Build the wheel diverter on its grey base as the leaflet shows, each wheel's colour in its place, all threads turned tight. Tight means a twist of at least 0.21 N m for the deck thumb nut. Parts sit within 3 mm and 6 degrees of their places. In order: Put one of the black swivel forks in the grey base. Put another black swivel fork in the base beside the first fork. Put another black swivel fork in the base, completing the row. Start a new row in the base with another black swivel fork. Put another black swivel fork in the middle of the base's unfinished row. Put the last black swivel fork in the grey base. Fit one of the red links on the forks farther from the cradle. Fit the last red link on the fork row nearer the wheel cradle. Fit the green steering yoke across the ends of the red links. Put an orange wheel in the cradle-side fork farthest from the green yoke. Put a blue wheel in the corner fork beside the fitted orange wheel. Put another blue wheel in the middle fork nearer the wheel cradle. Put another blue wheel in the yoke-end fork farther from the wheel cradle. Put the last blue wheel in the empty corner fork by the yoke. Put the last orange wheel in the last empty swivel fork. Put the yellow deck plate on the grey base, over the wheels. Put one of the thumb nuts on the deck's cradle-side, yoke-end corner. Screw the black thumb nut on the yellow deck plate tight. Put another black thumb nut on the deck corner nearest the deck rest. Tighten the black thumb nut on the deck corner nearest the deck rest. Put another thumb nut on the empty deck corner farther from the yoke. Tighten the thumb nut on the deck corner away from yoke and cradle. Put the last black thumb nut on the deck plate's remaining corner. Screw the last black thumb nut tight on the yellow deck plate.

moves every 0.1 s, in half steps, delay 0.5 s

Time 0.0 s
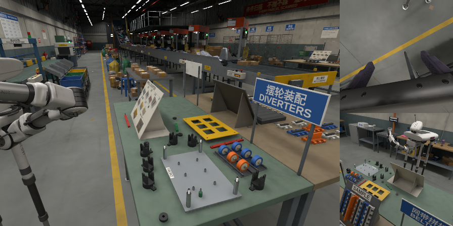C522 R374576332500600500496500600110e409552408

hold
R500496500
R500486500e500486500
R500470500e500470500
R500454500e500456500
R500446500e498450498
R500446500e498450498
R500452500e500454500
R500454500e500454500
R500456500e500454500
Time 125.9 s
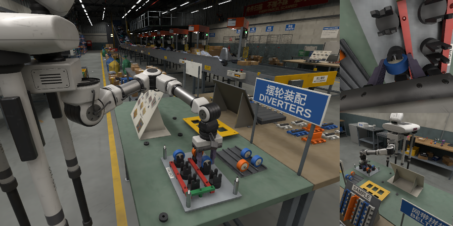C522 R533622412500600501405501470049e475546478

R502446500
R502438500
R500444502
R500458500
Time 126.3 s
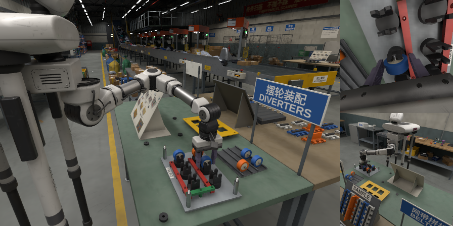C522 R533622412500600501405501470059e475546478

R500474500
hold
hold
R500500500
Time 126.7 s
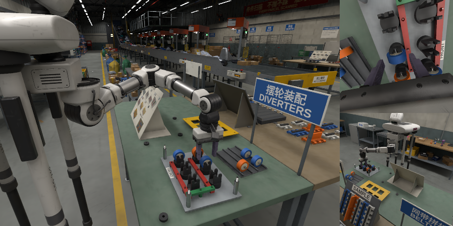C522 R533611412501600501405501470059e473540478

hold
B501501500
B507505500
B518513500
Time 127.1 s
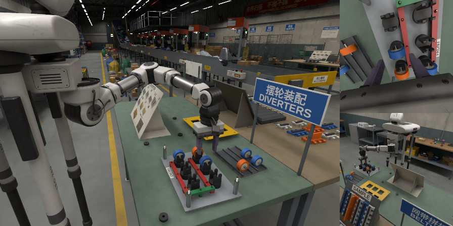C522 R533607412500600501405501470059e473538478

B531522500
B542529500
B549533500
B550534500
B547532500
B539527500
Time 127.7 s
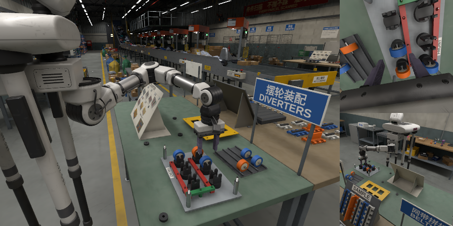C522 R537607418501600501405501470059e477538484

B528520500
B514510500
hold
hold
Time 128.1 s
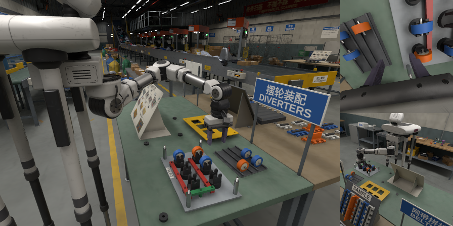C522 R551608434500600501405501470059e492538503

hold
hold
hold
hold
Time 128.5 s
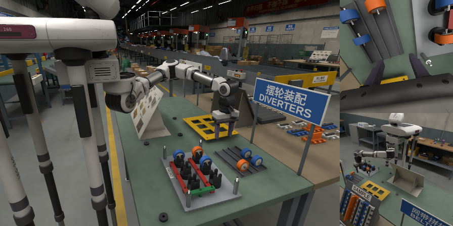C522 R559608444500600501405500470059e498538510

R533500493500496500500
R573500487500494500503
R609502480500492500500
R619508479500490500504
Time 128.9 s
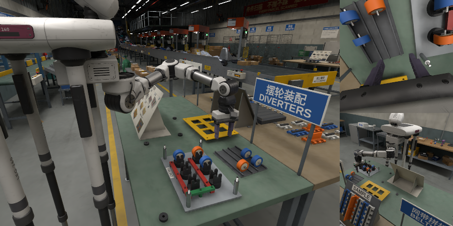C522 R558607444500600501405501470059e498538510

R601526480500490500500
R569544485
R535548493
R516538498500498498500
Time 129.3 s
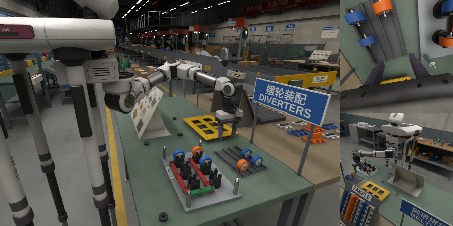C522 R570607441500600501406500467059e506540503

R504522502
hold
hold
hold
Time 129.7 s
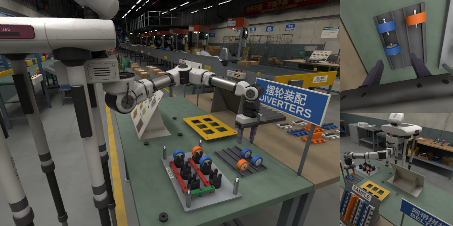C522 R585613438499600500407499462063e516546494

R498518500
R498538498
R498550498
R500548498
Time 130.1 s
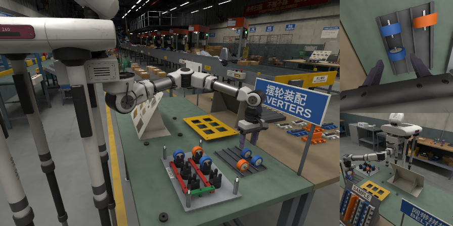C522 R586617438500600500408500462063e516548494

R500540500
R500532500500500500460
R500516500500500500460
R500506500500500500460
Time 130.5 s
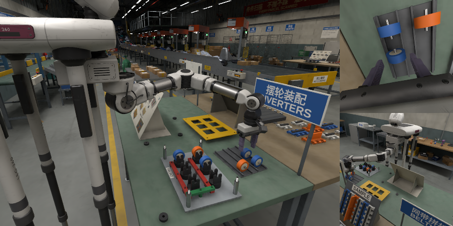C522 R586624438500600500408500462063e517551494

R500500500500500498460
R500500500500500500490
R500500500500500500490
R500500500500500500490
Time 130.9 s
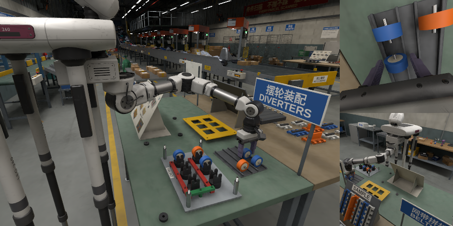C522 R586630438500600500408500461049e517554493

hold
hold
hold
hold
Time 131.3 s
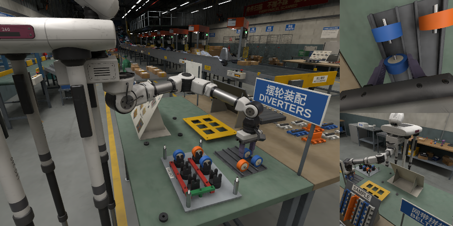C522 R586630438500600500408500461049e517554493

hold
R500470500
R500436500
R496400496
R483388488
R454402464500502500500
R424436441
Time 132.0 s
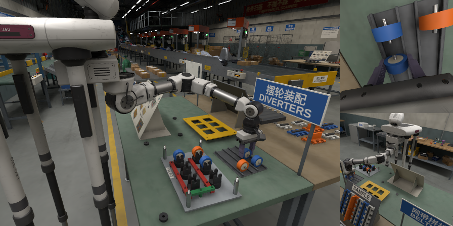C522 R586629438500600500408500461049e517553494

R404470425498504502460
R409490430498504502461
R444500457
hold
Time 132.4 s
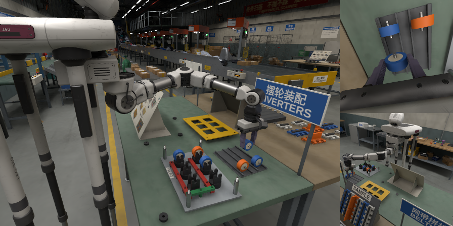C522 R584610436501600500408501462050e514542495

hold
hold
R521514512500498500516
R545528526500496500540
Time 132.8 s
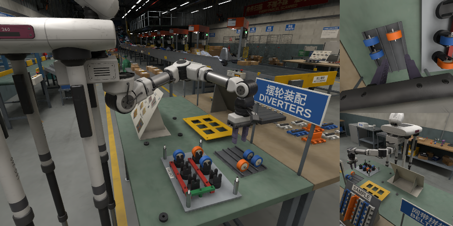C522 R566604423501600500407500464035e512537495

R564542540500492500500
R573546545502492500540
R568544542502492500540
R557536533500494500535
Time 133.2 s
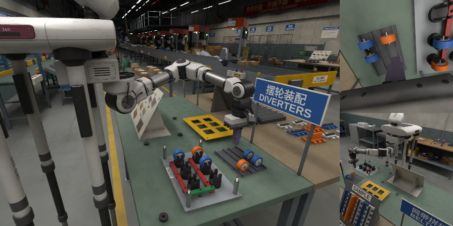C522 R567605423500600500407500464000e513538495

R543528526500494500500
R530518519
R517510510
hold
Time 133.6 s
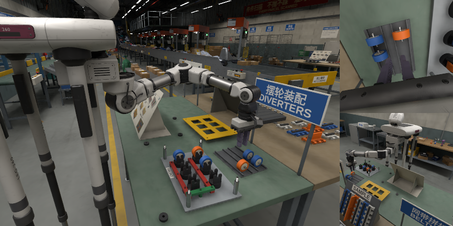C522 R579612430500600500409500460035e516544493

hold
hold
R500518500
R502536500500498498500
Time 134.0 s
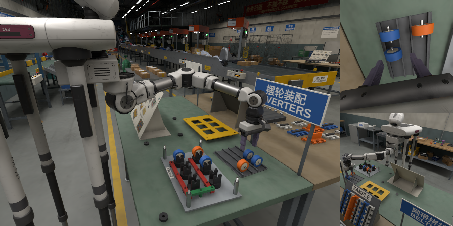C522 R587617435499600500410499457063e518548492

R502548500
R502546500
R500540500
R500530500502502500460
R500516500502502500460
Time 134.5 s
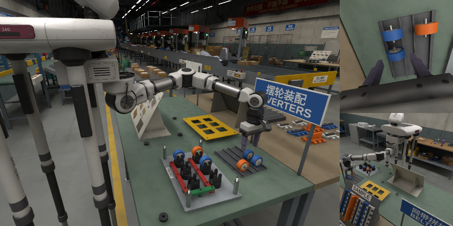C522 R587621435500600500410500456063e518549492

R500506498500500500460
hold
R500500500500500500460
R498500500500500500490
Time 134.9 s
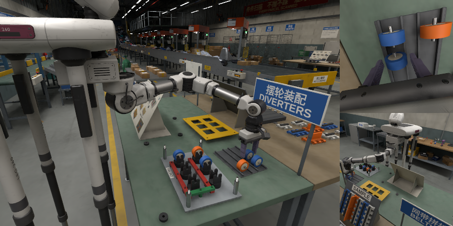C522 R588628435500600500410500456063e519553491

R500500500500500500490
R500500500500500500490
hold
hold
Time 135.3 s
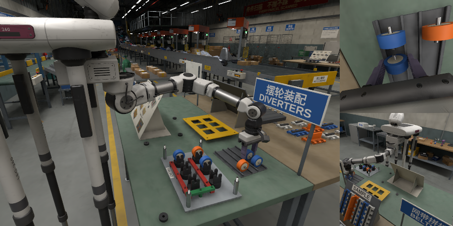C522 R588630435500600500410500456049e519554491

hold
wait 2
R500470500
R500436500
R496398496
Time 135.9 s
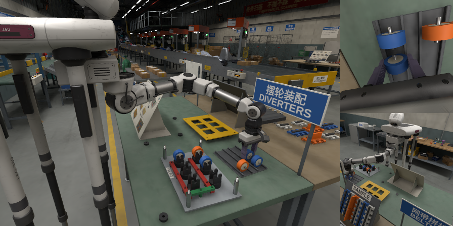C522 R588630435500600500410501456049e519554491

R483386490
R455402468500502500500
R424436445498504500500
R403468429498506500500
R394488426500506502500
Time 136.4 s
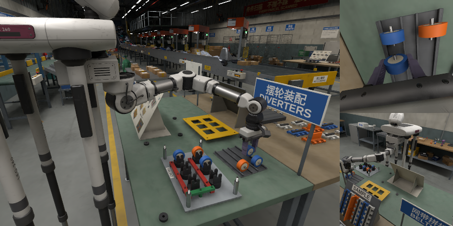C522 R587619435501600500410501456049e518548491

R390498422500506502500
R390500420498506502500
R390500420498508500500
R390500420498508500500
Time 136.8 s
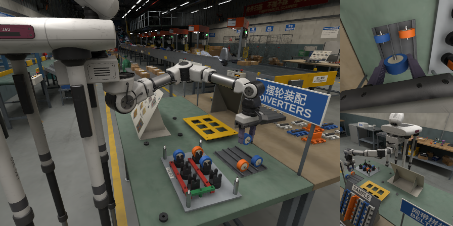C522 R574604426501600500409501458049e514538493

R390500422498506502500
R392500422498506502500
R396500426498506502500
R403502431498506500500
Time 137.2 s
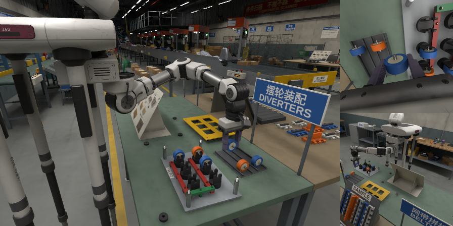C522 R552604410501600500407501463049e514534492

R422514445
R444528459500504502500
R468534479500502502500
R487530491
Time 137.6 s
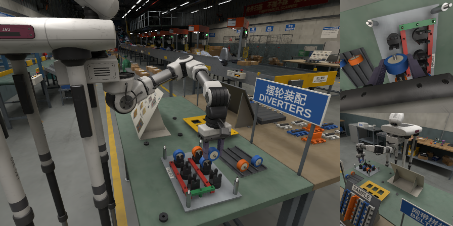C522 R530604395501600500406500467049e518531483

R496518498
R500506500
hold
hold
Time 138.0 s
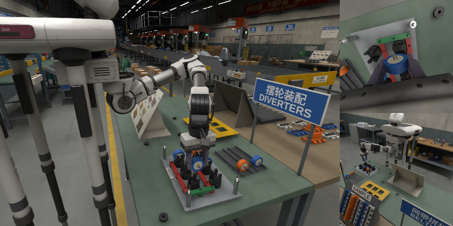C522 R518608386500600500405500469049e522531475

hold
R498510502502502500500
R496520502
R496530500502502502500
R500532500
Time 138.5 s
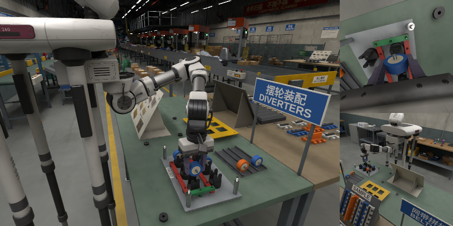C522 R517611386500600499405500469049e523532474

R500534500
R500534500
R500530500
R500524500
R500514500
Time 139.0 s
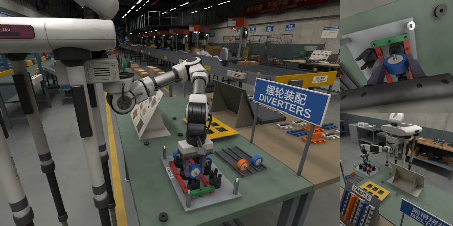C522 R517615386500600501404500470049e524534473

hold
hold
R500502500500500500510
R500502500500500500509
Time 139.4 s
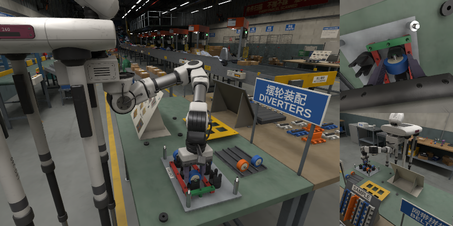C522 R517622386499600501405500470049e526537472

hold
hold
hold
hold
R500484500
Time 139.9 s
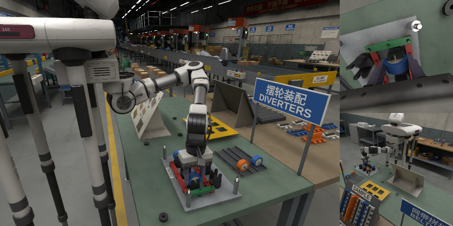C522 R517623386500600501405500470051e526538472

R502458502
R523436512500498500500
R557426527
R591440544500498500503
